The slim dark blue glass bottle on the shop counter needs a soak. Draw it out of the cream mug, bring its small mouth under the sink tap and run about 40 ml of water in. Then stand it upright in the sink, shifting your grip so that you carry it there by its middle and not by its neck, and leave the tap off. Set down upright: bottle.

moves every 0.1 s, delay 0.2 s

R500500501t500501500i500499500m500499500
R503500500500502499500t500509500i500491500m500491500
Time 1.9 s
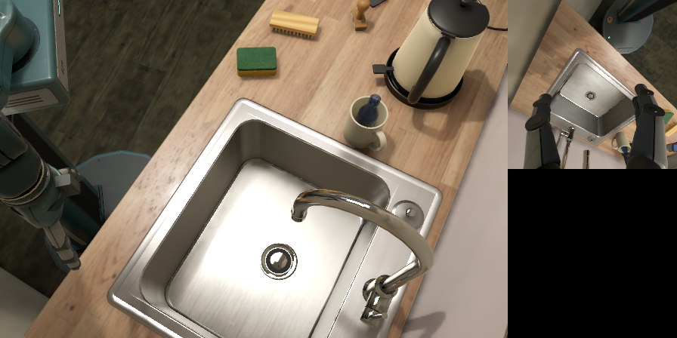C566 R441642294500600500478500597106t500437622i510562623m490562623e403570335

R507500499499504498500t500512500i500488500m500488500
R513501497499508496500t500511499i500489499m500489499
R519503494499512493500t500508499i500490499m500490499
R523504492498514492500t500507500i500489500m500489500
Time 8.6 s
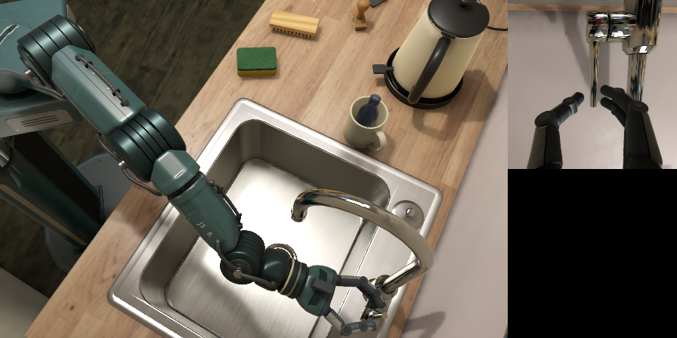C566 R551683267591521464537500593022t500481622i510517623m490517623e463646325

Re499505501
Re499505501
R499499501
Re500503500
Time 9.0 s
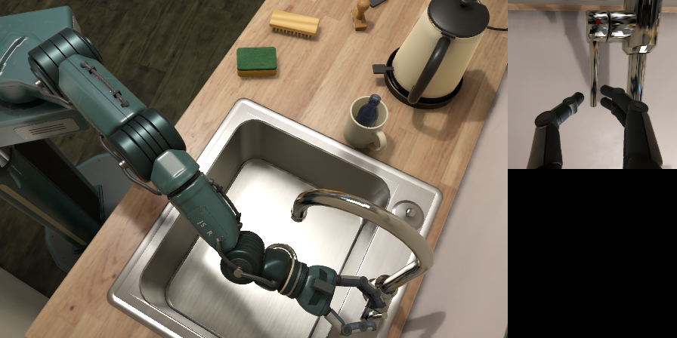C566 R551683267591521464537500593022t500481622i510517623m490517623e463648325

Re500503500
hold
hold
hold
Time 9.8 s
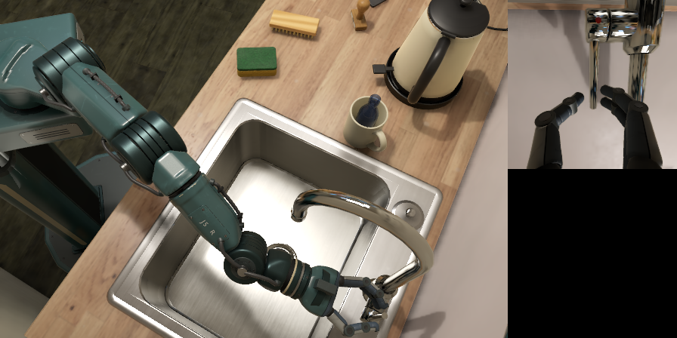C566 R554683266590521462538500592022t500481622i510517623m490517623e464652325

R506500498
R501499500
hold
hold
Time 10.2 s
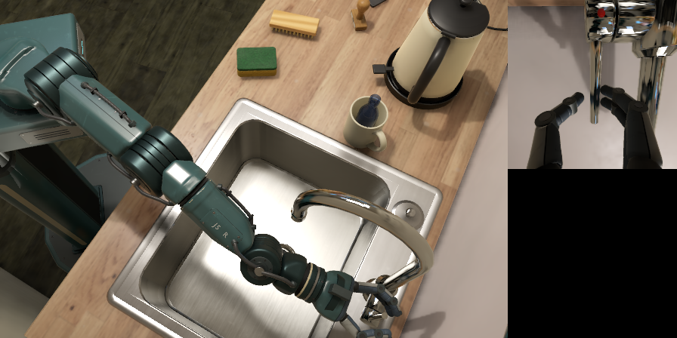C566 R558684264589521460541500591022t500481622i510517623m490517623e464657323

Rt500504500i500495500m500495500
Rt500505500
Rt500505500i500494500m500494500
Rt500505500i500494500m500494500
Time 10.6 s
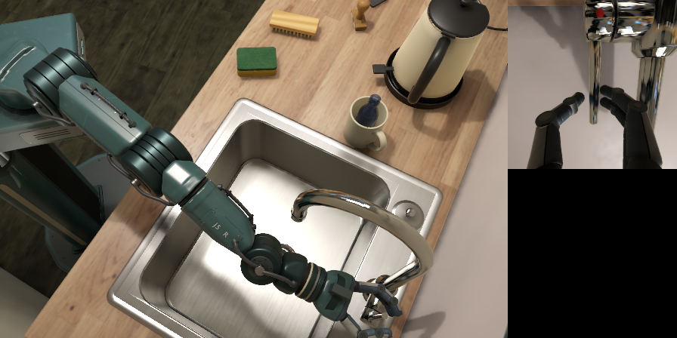C566 R558684264589521460541500591016t500484622i510514623m490514623e464658323

Rt500505500i500494500m500494500
Rt500505500i500494500m500494500
Rt500505500i500494500m500494500
Rt500505500i500495500m500495500
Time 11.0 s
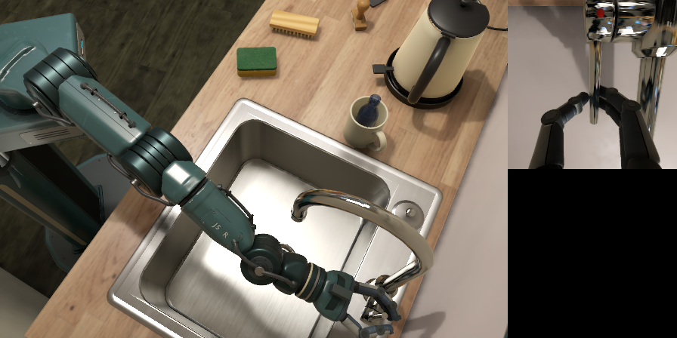C566 R558684264589521460541500591004t500490622i510508624m490508624e464658323

Rt500505500
Rt500505498i500495498m500495498
Rt500512494i500489495m500489495
Rt500516491i500486493m500486493
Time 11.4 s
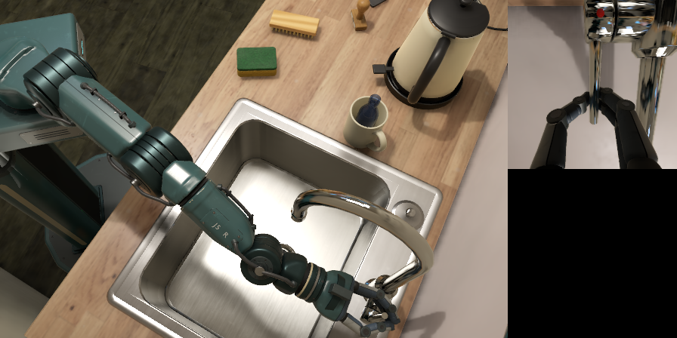C566 R558684264589521460541500591000t500495622i510503624m490503624e464658323

Rt500513493i500488494m500489494
Rt500511494i500490495m500490495
R495498502t500512493i500489494m500490494
R493498504m500489494
R492499504t500514492i500487493m500488494
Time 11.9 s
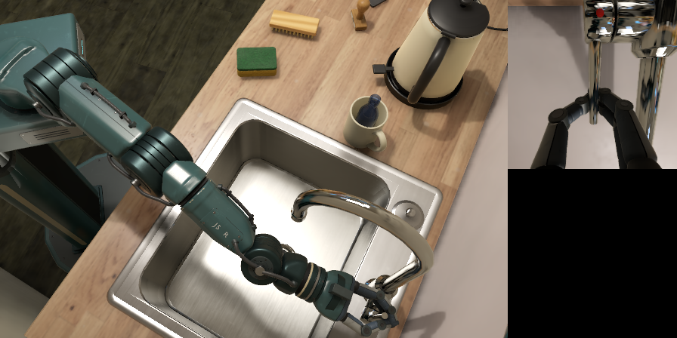C566 R558684264589521460541500591000t500498621i510501623m490500622e465657324

R491499504t500516490i500486492m500487493
Rt500518489i500484491m500486492
hold
R496499502t500517489m500486492
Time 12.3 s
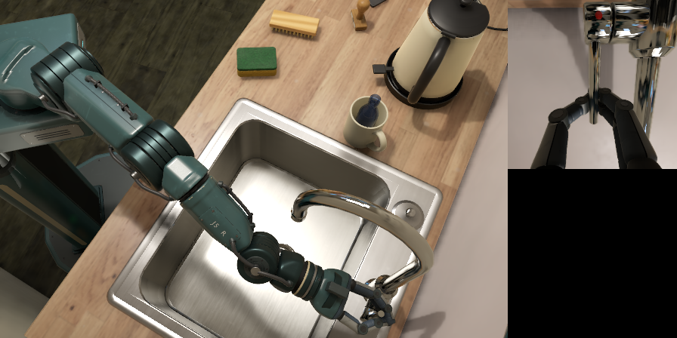C566 R556684265589521460541500591000t500498621i510501623m490499622e465654325

hold
hold
hold
hold
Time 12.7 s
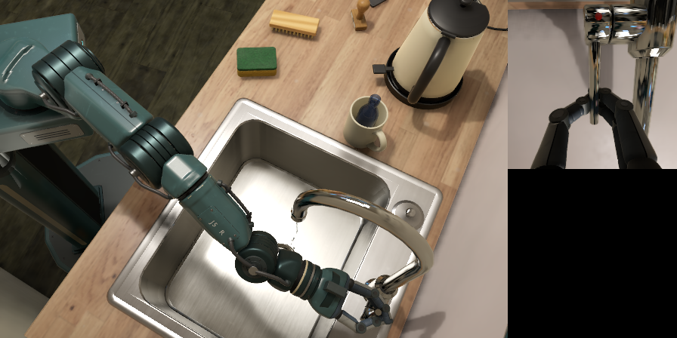C566 R556684265589521460541500591000t500499620i510501623m490498622e465654325

Rt500517489
hold
hold
Ri500483491
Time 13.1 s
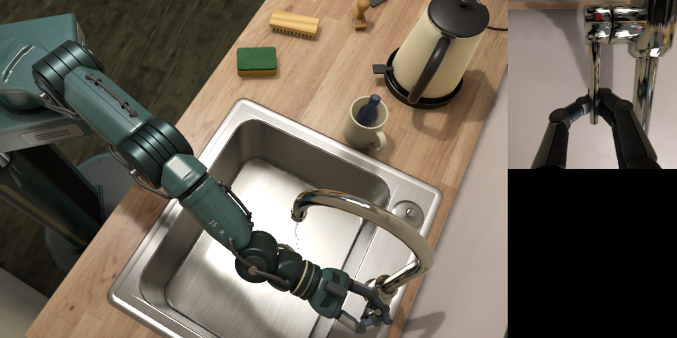C566 R556684265589521460541500591000t500499620i510501623m490497621e465654325

hold
hold
Ri500483490
hold
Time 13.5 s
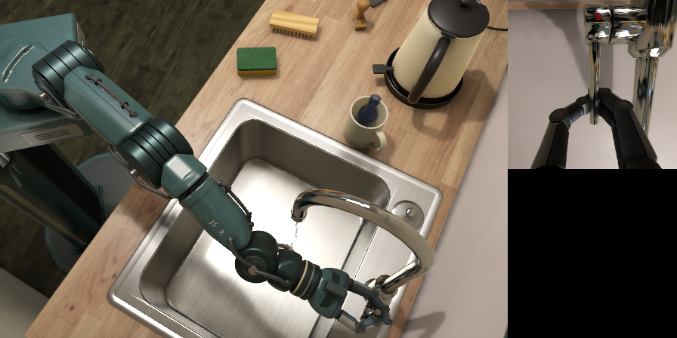C566 R556684265589521460541500591000t500499620i510501623m490497621e465654325

hold
hold
hold
hold
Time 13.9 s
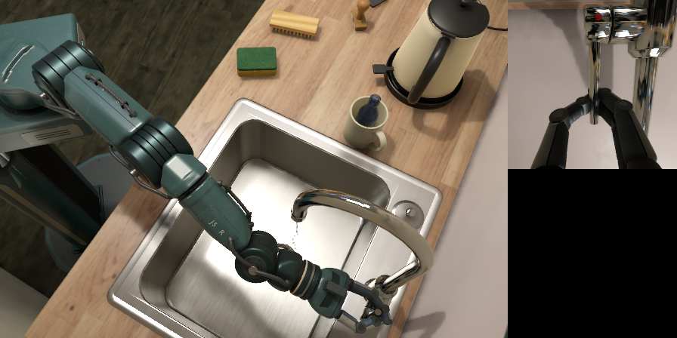C566 R556684265589521460541500591000t500499620i510501623m490497621e465654325

hold
hold
hold
hold
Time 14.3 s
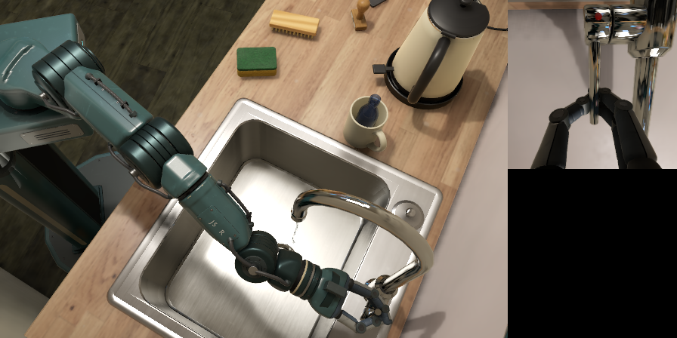C566 R556684265589521460541500591000t500499620i510501623m490497621e465654325

hold
hold
hold
hold
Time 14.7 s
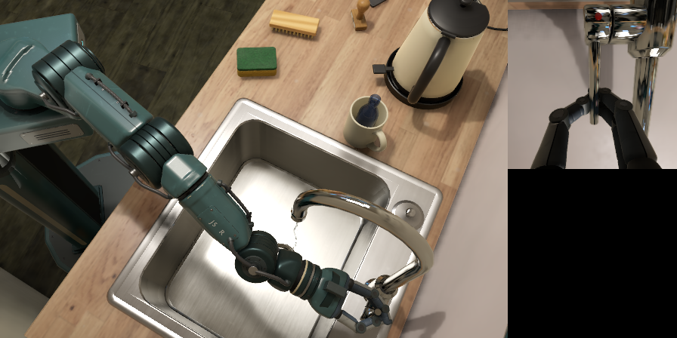C566 R556684265589521460541500591000t500499620i510501623m490497621e465654325

hold
hold
hold
hold
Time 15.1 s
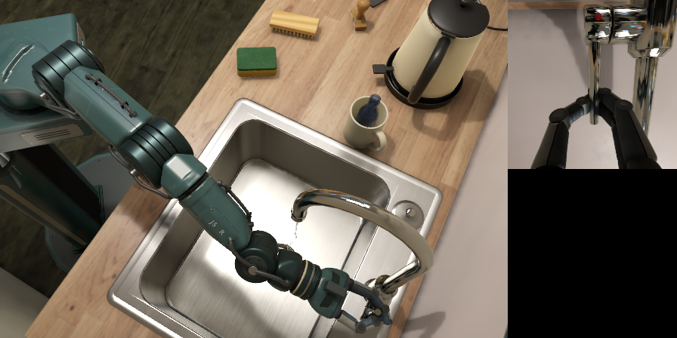C566 R556684265589521460541500591000t500499620i510501623m490497621e465654325

hold
hold
hold
hold
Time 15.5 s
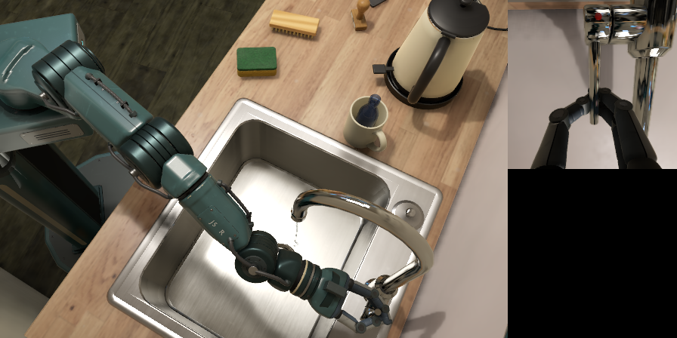C566 R556684265589521460541500591000t500499620i510501623m490497621e465654325

hold
hold
hold
hold
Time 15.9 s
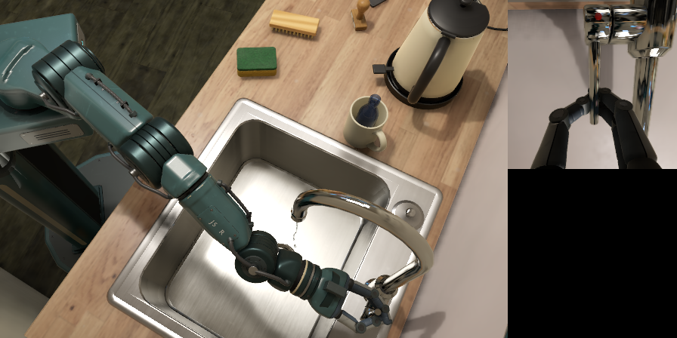C566 R556684265589521460541500591000t500499620i510501623m490497621e465654325

hold
hold
hold
hold
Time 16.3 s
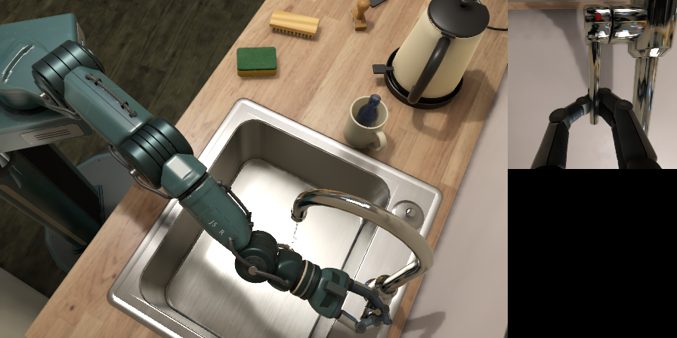C566 R556684265589521460541500591000t500499620i510501623m490497621e465654325

hold
hold
R498498502500500500500
hold
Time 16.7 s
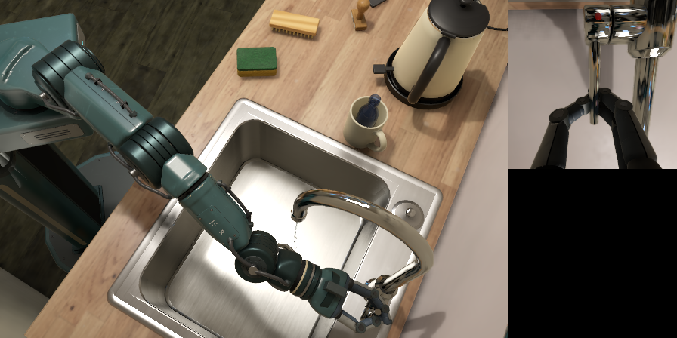C566 R556684265589521460541500591000t500499620i510501623m490497621e465654325

hold
hold
hold
hold
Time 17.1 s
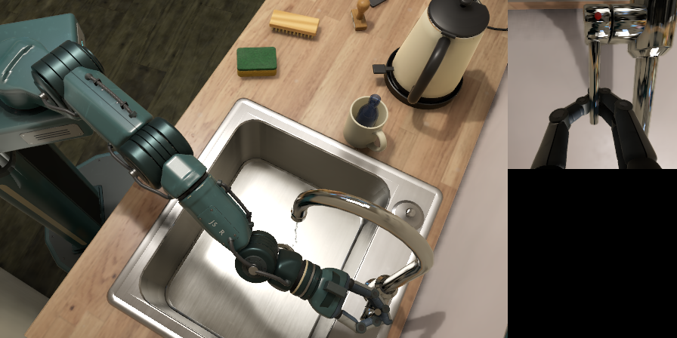C566 R556684265589521460541500591000t500499620i510501623m490497621e465654325

hold
hold
Rt500516489i500484491
Rt500509494i500491495m500494496
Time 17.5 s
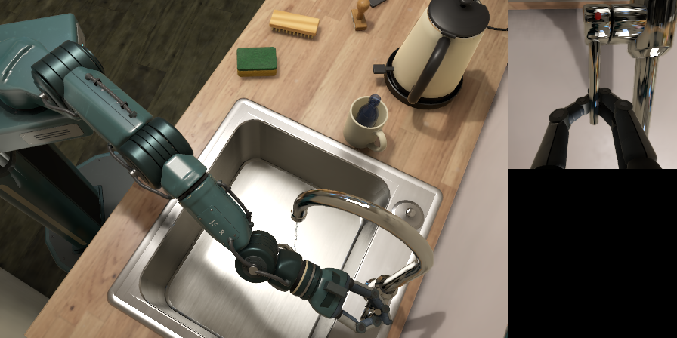C566 R556684265589521460541500591000t500499620i510501623m490497621e465654325

Rt500500499i500499500m500501500
Rt500497500i500502501m500503501
R498499501t500494500i500507500m500508501
Rt500485501i500514500m500515501
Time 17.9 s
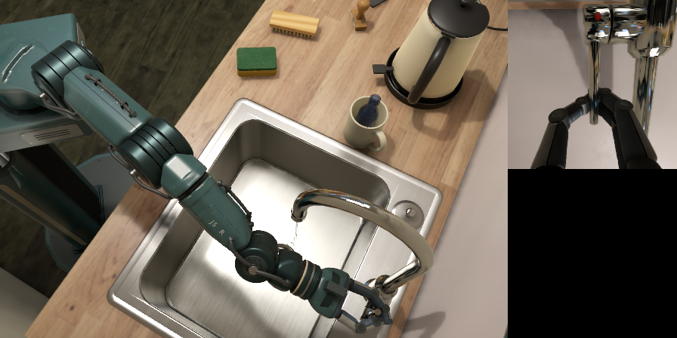C566 R556684265589521460541500591000t500498620i510502623m490498621e465654325

Rt500479501i500522500m500525502
Rt500477501i500521500m500522501
Ri500516500m500518501
Rm500510500
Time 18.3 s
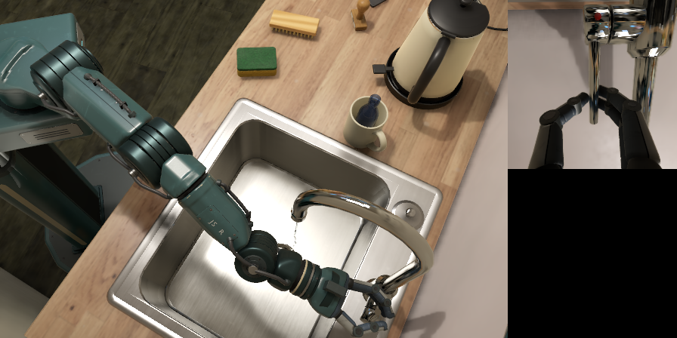C566 R556684265589521460541500591021t500481621i510517624m490516623e465654325

Ri500504500
hold
hold
R495498503t500501501
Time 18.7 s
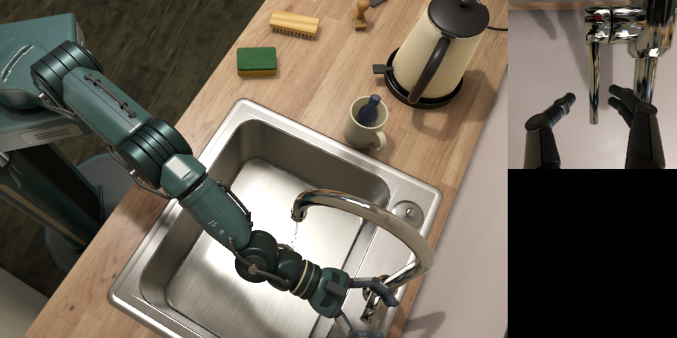C566 R556684265589521460541500591045t500470622i510529624m490528624e465654325

R486496506m500499500
R475494512
R464492517
R457492521500499500500
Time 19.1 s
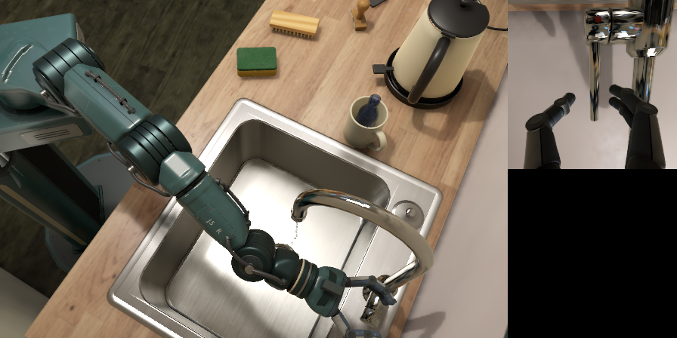C566 R554684266589521460541500591045t500470622i510529624m490529624e464651327

R452494523500497499500
R451497524500496499500
R451499526500495500500
R452500528500495500500
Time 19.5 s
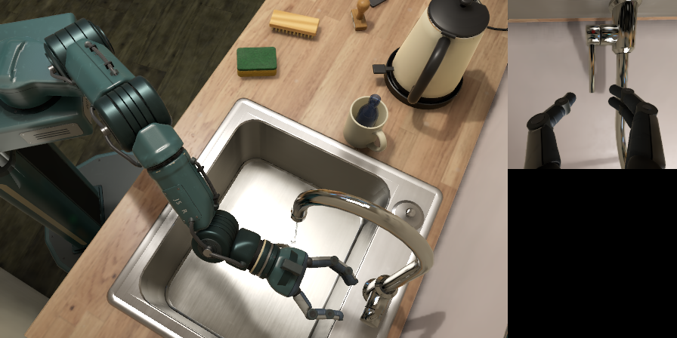C566 R537681274590520462539500592044t500470623i510529624m490529624e457637335

R453500529499494499500
R458501534499493499500
R466502541500493499500
R479503547500493499500
